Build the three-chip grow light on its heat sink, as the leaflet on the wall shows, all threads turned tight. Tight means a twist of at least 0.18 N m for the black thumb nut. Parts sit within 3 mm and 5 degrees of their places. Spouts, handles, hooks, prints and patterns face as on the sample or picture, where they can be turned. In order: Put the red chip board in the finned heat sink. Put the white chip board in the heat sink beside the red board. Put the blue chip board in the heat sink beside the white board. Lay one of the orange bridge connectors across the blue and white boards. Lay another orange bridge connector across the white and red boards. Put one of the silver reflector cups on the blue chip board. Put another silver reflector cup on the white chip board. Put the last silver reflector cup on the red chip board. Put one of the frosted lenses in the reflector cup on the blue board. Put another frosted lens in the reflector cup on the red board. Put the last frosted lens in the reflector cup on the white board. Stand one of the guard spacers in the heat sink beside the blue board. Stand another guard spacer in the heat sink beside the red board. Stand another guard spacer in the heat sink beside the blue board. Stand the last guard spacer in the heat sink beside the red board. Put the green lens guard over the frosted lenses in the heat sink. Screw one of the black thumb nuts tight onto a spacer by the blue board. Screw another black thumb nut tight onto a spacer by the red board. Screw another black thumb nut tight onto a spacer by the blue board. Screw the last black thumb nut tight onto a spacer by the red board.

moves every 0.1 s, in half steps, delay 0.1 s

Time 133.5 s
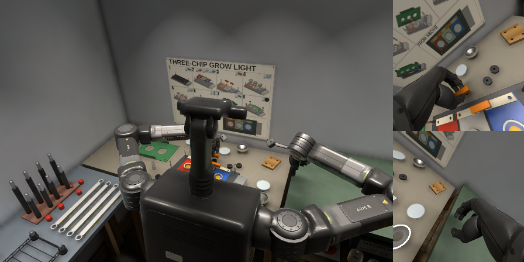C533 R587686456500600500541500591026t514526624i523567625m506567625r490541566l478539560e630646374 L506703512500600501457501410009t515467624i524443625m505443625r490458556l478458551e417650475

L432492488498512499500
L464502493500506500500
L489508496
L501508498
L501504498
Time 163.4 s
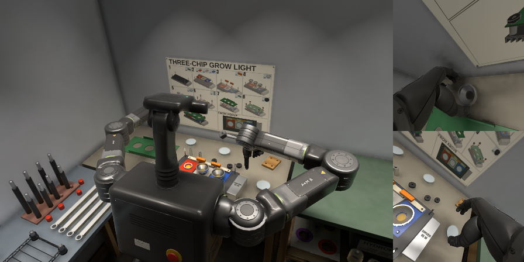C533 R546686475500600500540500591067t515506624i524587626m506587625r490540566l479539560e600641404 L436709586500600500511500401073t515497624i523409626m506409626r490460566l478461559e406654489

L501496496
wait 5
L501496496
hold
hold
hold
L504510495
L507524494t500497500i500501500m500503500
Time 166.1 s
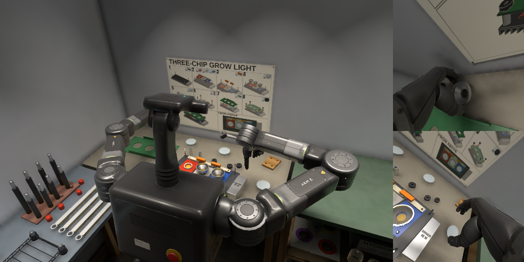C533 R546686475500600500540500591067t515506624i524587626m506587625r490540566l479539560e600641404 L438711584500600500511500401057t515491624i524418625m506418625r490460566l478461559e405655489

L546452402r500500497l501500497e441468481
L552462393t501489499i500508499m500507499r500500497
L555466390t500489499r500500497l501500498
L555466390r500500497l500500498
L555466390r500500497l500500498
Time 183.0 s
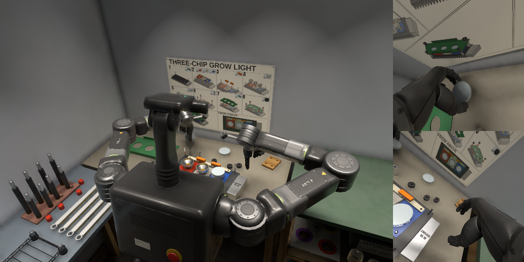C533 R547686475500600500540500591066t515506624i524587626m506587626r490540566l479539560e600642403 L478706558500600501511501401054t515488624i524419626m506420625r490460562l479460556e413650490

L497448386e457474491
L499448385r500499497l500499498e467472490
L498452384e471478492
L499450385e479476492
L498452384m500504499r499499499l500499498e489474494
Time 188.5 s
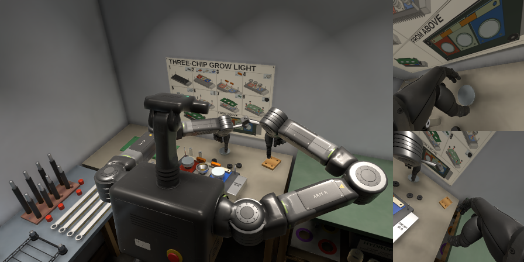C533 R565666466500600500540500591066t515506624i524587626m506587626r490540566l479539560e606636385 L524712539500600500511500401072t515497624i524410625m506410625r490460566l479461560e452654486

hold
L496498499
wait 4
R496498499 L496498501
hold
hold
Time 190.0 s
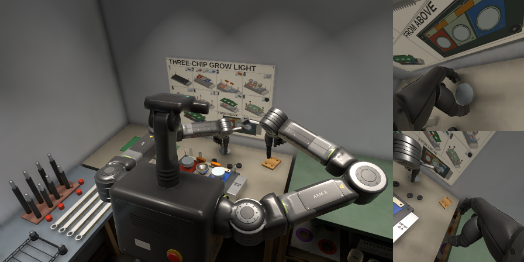C533 R565666466500600500540500591066t515506624i524587626m506587626r490540566l479539560e606636385 L523716539500600500511500401067t515494624i524413625m506412625r490460566l479461560e452657486

Lt500495500i500505500m500505500
Li500505500m500505500
Lt500496500i500505500m500505500
R498498499 Lt500501500i500499500m500502500
Lt500496500i500501500r500500499l500500499
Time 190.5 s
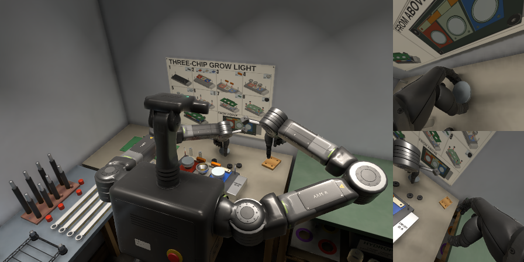C533 R565666466500600500540500591066t515506624i524587626m506587626r490540566l479539560e606636385 L523719539500600500510500401056t515490624i524419626m506419626r490460566l479461560e452658486

Lt501490499i500503499m500503499r500500497l501499498
L497490497t501486499i500506500m500504499l501500497
L495474496t501488499m500505499r500500497l501499497
L486458480t500488499i499507500m500507499r500500497
L468448454r500500497l500500498e453466517
L453446430r500500497l500500498e433462520
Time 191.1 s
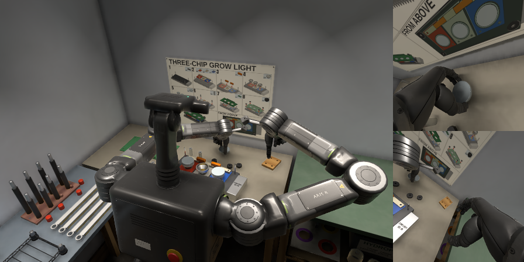C533 R565666466500600500541500591066t515506624i524587626m506587626r490540566l479539560e606636385 L523715538500600500510500401054t515488624i524419626m506419625r490460562l479460556e450656487

L444448416r500500497l500500498e429466519
L442454409e433474514
L440454408i500507499r500499498l500499498e439476510
L442452409e445474505
L440456408e450478503
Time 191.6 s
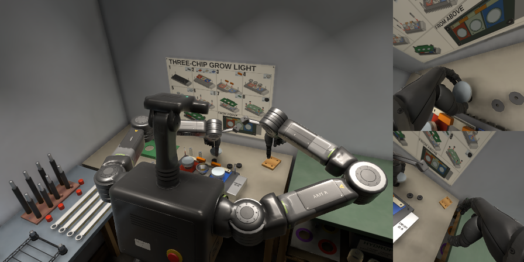C533 R565666466500600500540500591066t515506624i524587626m506587626r490540566l479539560e606636385 L510703518501600501510501401054t515488624i524419626m506420625r490460558l479460553e433648491

L440452408r499499499l500499498e455476501
L440454408e460462498
L450476422e474462497
L463516444t501488499r500499499e488488498
L480540467e497514501
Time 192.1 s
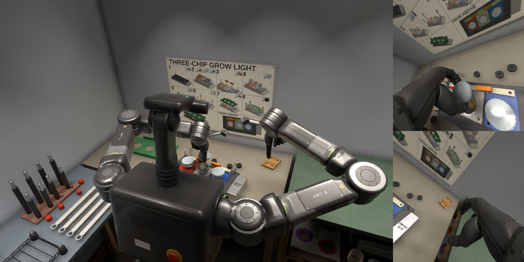C533 R565666466500600500540500591066t515506624i524587626m506587626r490540566l479539560e606636385 L496693496501600501510501400054t515488624i524419625m506420625r490459557l478458551e422640491

L490536486e499518502
L497520497
L498510499
L499504497
hold
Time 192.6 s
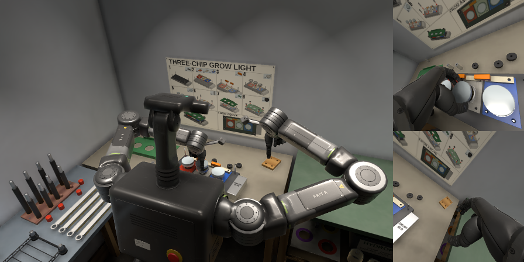C533 R565666466500600500540500591066t515506624i524587626m506587626r490540566l479539560e606636385 L494701492500600500510500401054t515488624i524419625m506420625r490458556l478458551e421643491

L498500499
hold
hold
hold
L500502500
L500508500498500499500
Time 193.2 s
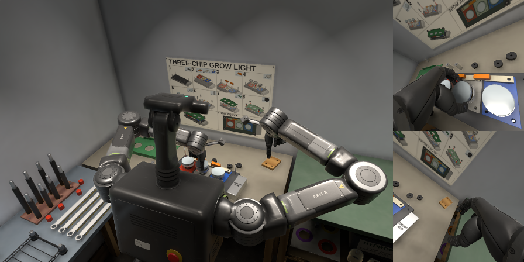C533 R565666466500600500541500591066t515506624i524587626m506587626r490540566l479539560e606636385 L494701492500600500510500401054t515488624i524419625m506420625r490458556l478458551e421643491

L500514500
L497514501
L498510499
hold
hold
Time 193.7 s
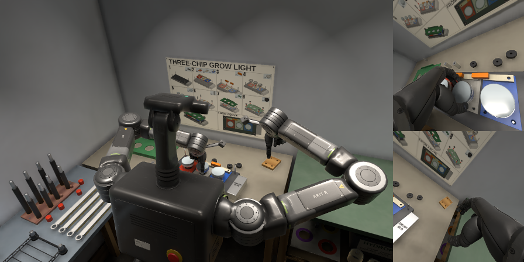C533 R565666466500600500541500591066t515506624i524587626m506587626r490540566l479539560e606636385 L494704493500600499510499401054t515488624i524419625m506420625r490458556l478458551e422645491

hold
R502482501 Lt501494500i499503500m500503500
R512468502 L498498499t500499500i500500501m500501500
R545470510 Lt500501500i500499500m500499500
R581484517 L498496499t500501500i500499500m500498500
R602498523 Lt500502500i500498500m500497500
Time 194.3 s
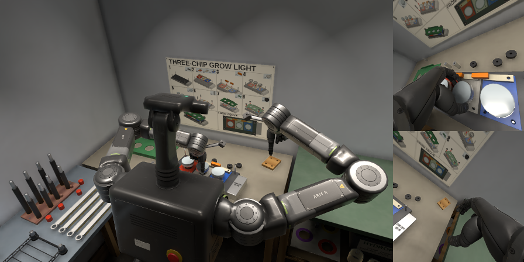C533 R569662467500600500540500591066t515506624i524587626m506587626r490540566l479539560e606635384 L494704493500600499510499401056t515490624i524418626m507419626r490458556l478458551e422645491

R602506523 L500494500t500503500i500497500m500497500
R573518516 L497482501t500504500i500495500m500495500r500500503l500501503
R538524507 L495468507t500496500i500503500m500504500r500502510l501503509
R510518502 L493458531t500489500i500510500m500510500
L492462563t500488500m500512500e478476496
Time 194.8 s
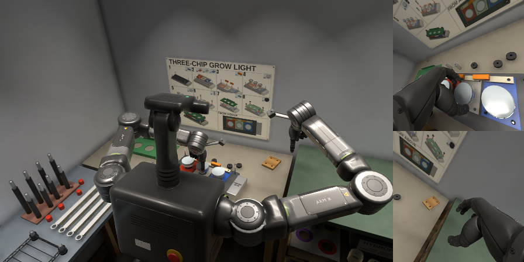C533 R589665472500600500540500592066t515506624i524587626m506587626r490540566l479539560e607639379 L494701493500600499510499401063t515493624i524415626m507415626r490459560l478460554e421644491

L490480590t500489500i500510500m500506500
L489504605503498499500t500497500m500505500
L488518608t500497500
L489522607t500500499i500502500m500502500
L489528588t500494499i499504499m500503499r500500499l500499499e497514501
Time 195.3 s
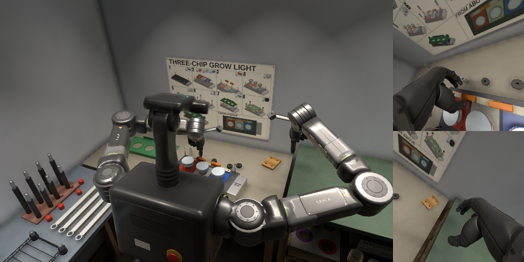C533 R590666472500600500540500591066t515506624i524587626m506587626r490540566l479539560e608640378 L492698515500600499511499401036t515480625i524429626m507428626r490460566l479461560e416643491

L492534567t500499500i500501500m500501500r500500501l500499500e504514501
L496530535t500496500i500502499m500503499r500500499
L498520512t500501500i500498500m500499500r500500501l500500501
L498512499
L498506499
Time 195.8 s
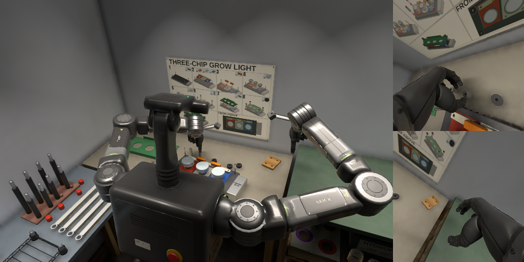C533 R590666472500600500540500591066t515506624i524587626m506587626r490540566l479539560e608640378 L491705529500600499511499401030t515476624i524431625m506431625r490460566l479461560e415646491

L499504497
hold
Lr500500499
hold
hold
L498506499
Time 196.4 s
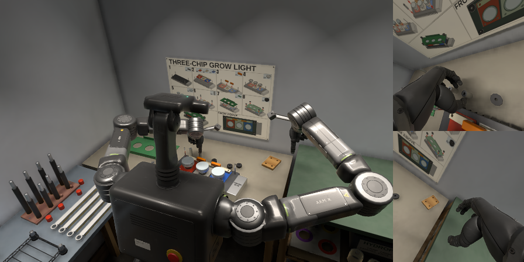C533 R590666472500600500541500591066t515506624i524587626m506587626r490540566l479539560e608640378 L491707529500600500511500401033t515477624i523429625m507429625r490460566l479461560e416647491

L498514499
L498524499
L498526499502500501500t500499500i500502500m500502500
L499526497t500496500i500504500m500505500
L499520497i500504500
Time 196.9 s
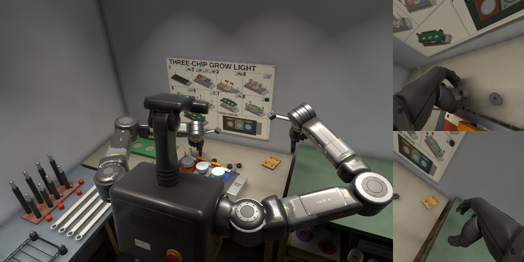C533 R590666472500600500540500591066t515506624i524587626m506587626r490540566l479539560e608640378 L491712529500600500511500401031t515477624i523430625m506430625r490460566l479461560e416649491

Li500504500m500505500
Lt500497500i500504500m500505500
Li500504500m500505500
Lt500497500i500505500m500505500
Lt500497500i500505500m500505500
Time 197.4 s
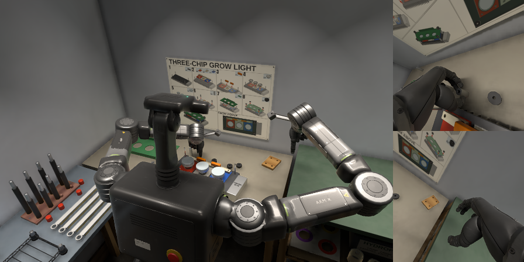C533 R590666472500600500540500591066t515506624i524587626m506587626r490540566l479539560e608640378 L491714529500600500511500401019t515472624i523437625m506438625r490460566l479461560e416651491

Lt500497500i500505500m500505500
Lt500497500i500505500m500505500
Lt500501500i500505500m500500499
Lm500499499
Lt500495499i500501499m500503499l500500499
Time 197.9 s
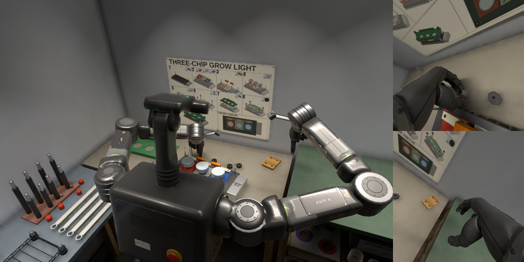C533 R590666472500600500540500591066t515506624i524587626m506587626r490540566l479539560e608640378 L491714529500600500511500401014t515472624i524443626m507442625r490460566l479461560e416651491

Lt501489498i499502499m499505499r500500497l500500497
Lt501492498i500500499m500504499l501500497
Li499502499r500500497
Lt501493498m500504498r500500497l501499498
Li499504499m499505498l500500498
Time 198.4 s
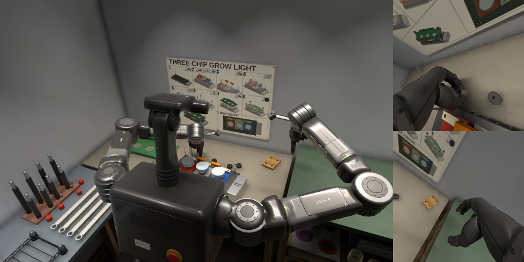C533 R590666472500600500541500591066t515506624i524587626m506587626r490540566l479539560e608640378 L491714529500600500511500401012t515470624i524443625m507443625r490460563l479461557e416651491

L499486497r500500497l500500498
L505470491i500503499r500500497l500500498
L523454472e521474501
L546448451r500499498l500499498
L563450433
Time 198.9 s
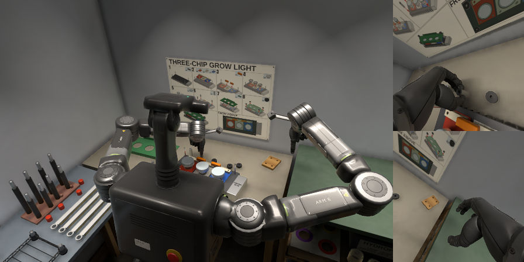C533 R590666472500600500540500591066t515506624i524587626m506587626r490540566l479539560e608640378 L494708526500600500511500401011t515470624i524443625m506443625r490460559l479460554e417648491

L569454427
L572458426t500493498r500499499l500499499e574478495
L572458426e577478492
L570458425e581478487
L571458424r499499499e583482483
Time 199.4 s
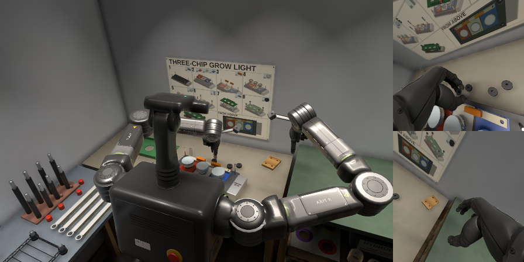C533 R590666472500600500541500591066t515506624i524587626m506587626r490540566l479539560e608640378 L512697508500600501511501401011t515470624i524443625m506443625r490459557l478459552e434642490

L570456425e583478477
L570460425e580482474
L563464433e575474470
L550472444e562464469
L529486468t500492499i499503499m500505498r500499500e535470479
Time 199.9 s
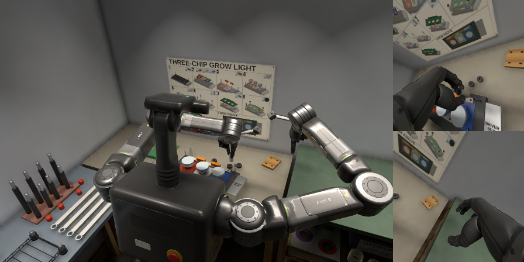C533 R590666472500600500541500591066t515506624i524587626m506587626r490540566l479539560e608640378 L529688490500600501511501401011t515470624i524443625m506443625r490458557l478458552e454637485

L509500488l500500499
L498508499t500492498
L496508501r500500499
hold
L498500499
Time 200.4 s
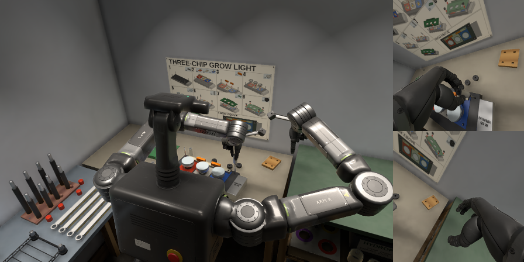C533 R590666472500600500540500591066t515506624i524587626m506587626r490540566l479539560e608640378 L532689488500600500511500401011t515469624i524443625m506443625r490457556l478458551e458634482

L498500499
hold
Lt501491498m500506497
hold
hold
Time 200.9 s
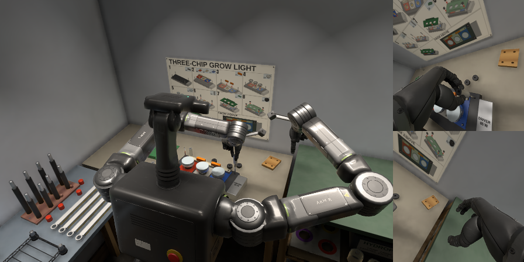C533 R590666472500600500541500591066t515506624i524587626m506587626r490540566l479539560e608640378 L532689488500600500511500401011t515469624i524443625m506443625r490457556l478458551e458634482

L499500497501500504500i499504499
L499502497501500509500t500490497
L499508497
L499510497
L496510499
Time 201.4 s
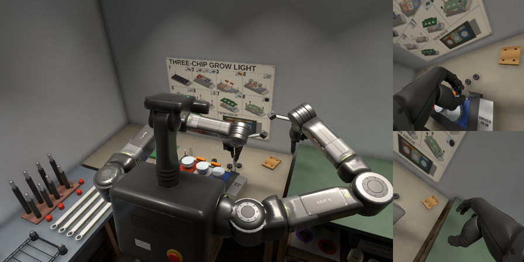C533 R590666472500600500540500591066t515506624i524587626m506587626r490540566l479539560e608640378 L532690487496600501511501401011t515469624i523444625m506443625r490457556l478458551e460635481

L496508499
hold
hold
hold
L498510499
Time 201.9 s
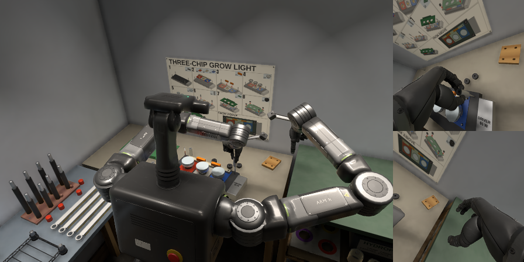C533 R590666472500600500540500591066t515506624i524587626m506587626r490540566l479539560e608640378 L532692487496600501511501401011t515469624i523444625m506443625r490457556l478458551e460636482

L498526499
L496542499
L496548499
L497550497
L499542497e507520498
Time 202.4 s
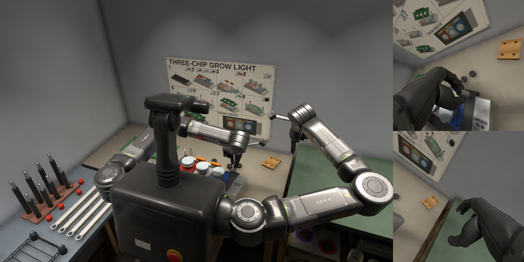C533 R590666472500600500541500591066t515506624i524587626m506587626r490540566l479539560e608640378 L532701487496600501511501401011t515469624i523444625m506443625r490457556l478458551e461640482

L498526499
L498510499
hold
hold
hold
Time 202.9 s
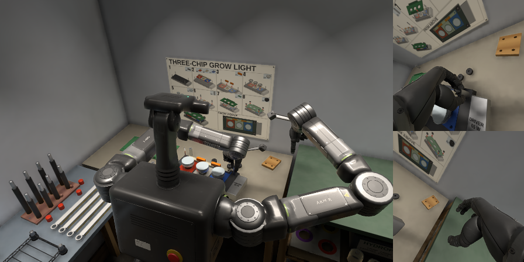C533 R590666472500600500540500591066t515506624i524587626m506587626r490540566l479539560e608640378 L532706487496600501511501401011t515469624i523444625m506443625r490457556l478458551e461643482

hold
Lt501492498i500503499m500505498
Lt500497499i500501499m500502499
Lt500501500i500499500m500499500
Lt500501500i500498500m500499500
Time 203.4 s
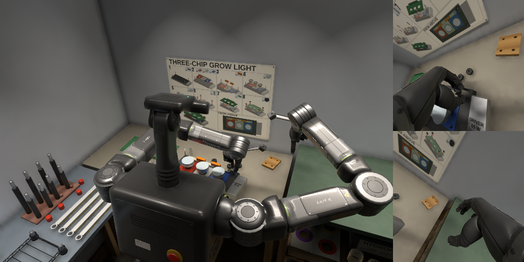C533 R590666472500600500541500591066t515506624i524587626m506587626r490540566l479539560e608640378 L532706487496600501511501401012t515470624i524444625m507443625r490457556l478458551e461643482

Lt500502500i500498500m500498500
Lt500502500i500497500m500497500
Lt500505500i500493500m500492500r500501501l500501501
Lt500505500i500490500m500491500r500503503
Lt500503500m500493500r500502506l501502505
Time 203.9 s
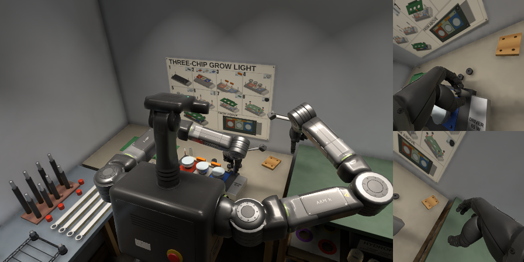C533 R590666472500600500540500591066t515506624i524587626m506587626r490540566l479539560e608640378 L532706487496600501511501401022t515474624i524438625m507437625r490458556l478459551e461643482

Lt501500500r500501504l501501504
Lt500499500r500500503
L498496499r500500502l501501503
Lr500500502
L498494499r500500502l501501503
L496492499r500500502
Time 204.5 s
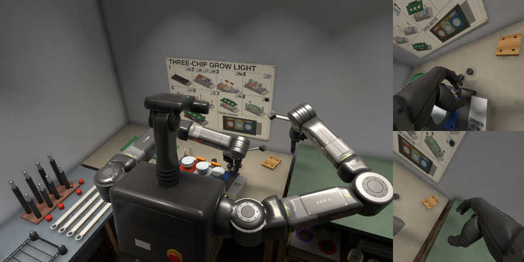C533 R590666472500600500540500591066t515506624i524587626m506587626r490540566l479539560e608640378 L532706487496600501511501401029t515475624i524431625m507432625r490460563l479461557e461643482

L496480499r500500502
L491464501t500502500i500498500m500498500r500500502l500499501
L468446507500498500500
L438438513500496500500
L409456522500494500500e419470528
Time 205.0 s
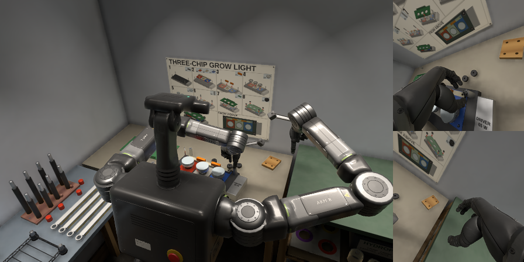C533 R590666472500600500541500591066t515506624i524587626m506587626r490540566l479539560e608640378 L528698488496600501512501401032t515477624i524430625m507430625r490460566l479461559e459640483

L392478527501492498500e404476529
L385494528501492498500e396466522
L383496528498492499500e395470515
L384496526498490499500e392482510
L384498526498490499500e392498505
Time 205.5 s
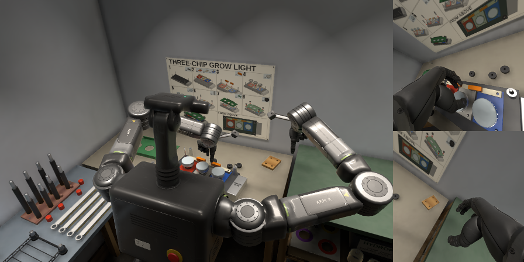C533 R590666472500600500540499591066t515506624i524587626m506587626r490540566l479539560e608640378 L502694495497600501518501402033t515477624i524429625m507430625r490460566l479461559e435632489

L383498528500492500500e386502499
L383498530500492500500e385504490
L383496530500492500500e383504481
L384496526500492500500e384508473
L384496526500490500500e385510464
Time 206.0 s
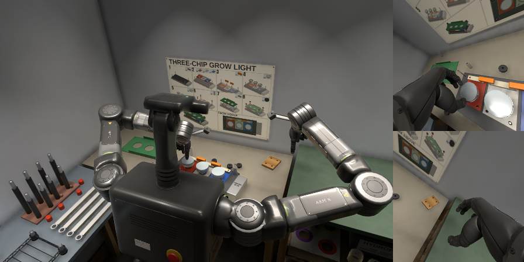C533 R590666472500600500540500591066t515506624i524587626m506587626r490540566l479539560e608640378 L473694502498600500525501403033t515477624i524429625m507430625r490460566l479461559e406632487

L385496528500490500500e386514456
L385498528500492500500e391518448
L385498528500492500500e396522441
L386502527501492498500
L393514525499492497500
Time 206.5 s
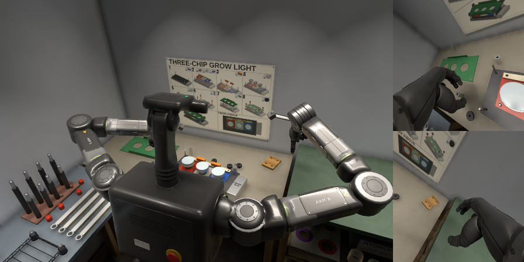C533 R590666472500600500540500591066t515506624i524587626m506587626r490540566l479539560e608639378 L444693509499600500533500405033t515477624i524429625m507430625r490460566l479461559e377636475

L424540517500494500500
L459564508
L487560502
L497536501
L501516498
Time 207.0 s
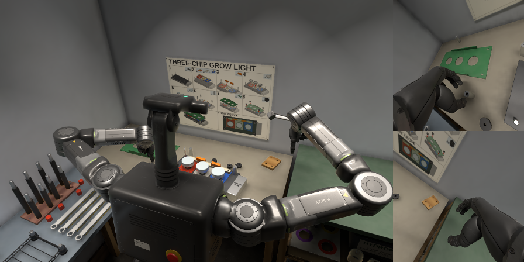C533 R590666472500600500541500591066t515506624i524587626m506587626r490540566l479539560e608640378 L431705512500600500535500406033t515477624i524429625m507430625r490460566l479461559e365644466

L501506498
L499502497
hold
L501500498
hold
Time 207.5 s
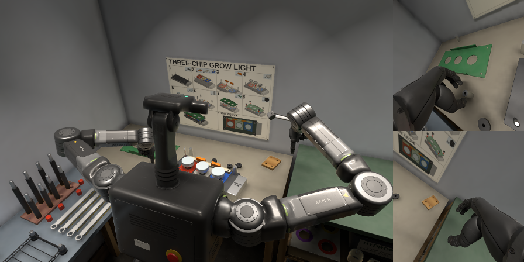C533 R590666472500600500540500591066t515506624i524587626m506587626r490540566l479539560e608640378 L431707512500600500536500407033t515477624i524429625m507430625r490460566l479461559e365645466

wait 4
L501498498
hold
hold
hold
L501506498
L501514498
L501522498501498498500
